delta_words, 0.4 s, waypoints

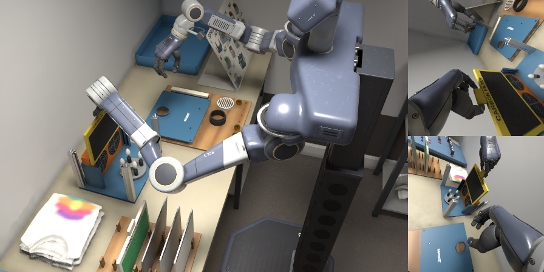R -128 972 1263, 0 100 0, -85 0 -53, 27, tips 15 25 125, 24 67 125, 6 68 125, -10 40 66, -22 39 60. L -340 952 1048, -52 84 17, -31 0 -95, 25, tips 15 -19 124, 15 -73 125, 6 -45 63, -10 -43 56, -22 -41 51. Base. Camera 2055, 0 72 69, 100 0 0

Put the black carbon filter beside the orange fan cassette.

R near 1 tipaway 0 open 1t500500500m500500500r500501499l500500500 L down 6 cw 1 close 15t501485498i502515497m500501500r500500500l501501501 B500500500
